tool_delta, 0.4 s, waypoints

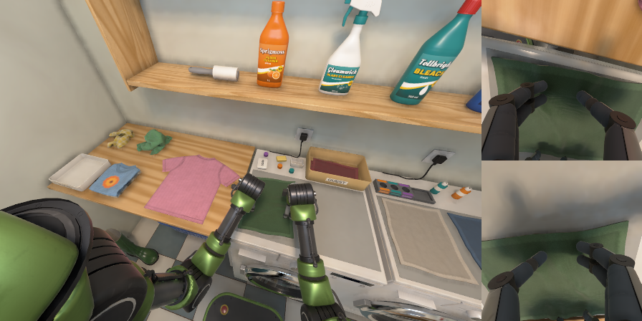R 213 719 381, -1 100 0, -27 0 -96, 44, tips 0 -31 145, 12 30 147, -12 30 146. L 45 719 416, 0 100 0, 14 0 99, 44, tips 0 31 145, 12 -30 147, -12 -30 147. Base. Camera 757, 0 73 69, 100 0 0

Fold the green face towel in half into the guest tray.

R499469501500500499505t500499500i500502500m500502500 L497526502499500499505t500502500i500497500m500497500 B500500500
